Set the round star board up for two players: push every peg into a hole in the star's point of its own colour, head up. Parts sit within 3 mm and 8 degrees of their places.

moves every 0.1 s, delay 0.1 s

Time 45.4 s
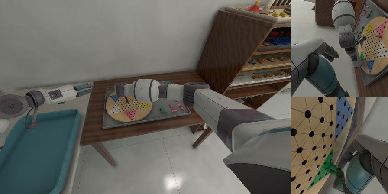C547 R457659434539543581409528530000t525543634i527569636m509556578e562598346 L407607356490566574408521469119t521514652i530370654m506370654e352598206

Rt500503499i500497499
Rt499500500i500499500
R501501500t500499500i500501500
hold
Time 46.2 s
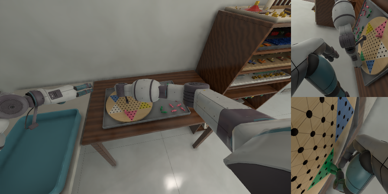C547 R457659434539543581409528530003t525541634i527572636m509556579e562598346 L407607356490566574408521469119t521514652i530370654m506370654e352598206

Rt500498499m500500507
Rm499500507
Rm499499506
R499499500m500499504
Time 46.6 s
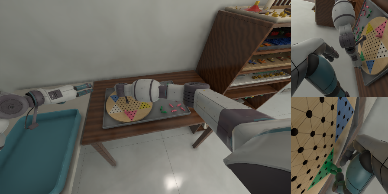C547 R457659434539543581409528530010t525537633i526579635m509555589e562598346 L407607356490566574408521469119t521514652i530370654m506370654e352598206

hold
R500498500
R500494497
R499487493500499502500
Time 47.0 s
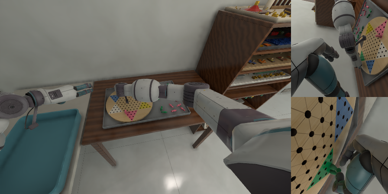C547 R457659434539543581409528530009t524537633i526579635m509554593e562598346 L407607356490566574408521469119t521514652i530370654m506370654e352598206

R509484487495498509500e529502495
R529485483487496521500e563504487
R548488480481494529500
R559492478478493530500
